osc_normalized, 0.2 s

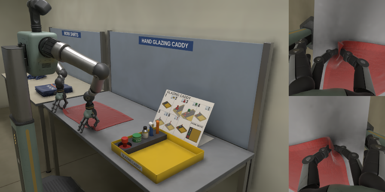R 268 -278 28, 1 0 -100, -99 11 -1, 1, tips 0 -22 143, 23 82 143, 0 -3 144, -23 84 143. L 257 237 28, 0 -1 -100, 98 18 0, 0, tips 0 16 144, 23 -81 144, 0 -1 145, -23 -82 144. Base. Camera -455 -1751 772, 61 74 -30, 77 -63 1

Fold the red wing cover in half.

[0.102, 0.009, 0.143, 0.000, 0.000, 0.000, 1.00, 0.000, 0.000, 0.000, 0.000, -0.008, 0.004, 0.000, 0.000, 0.000, 0.000, 0.007, 0.000, 0.111, 0.010, 0.145, -0.001, -0.004, -0.014, 1.00, 0.000, 0.000, 0.000, 0.000, 0.015, 0.004, 0.000, 0.000, 0.000, 0.000, 0.000, 0.000, 0.000, 0.000, 0.000]
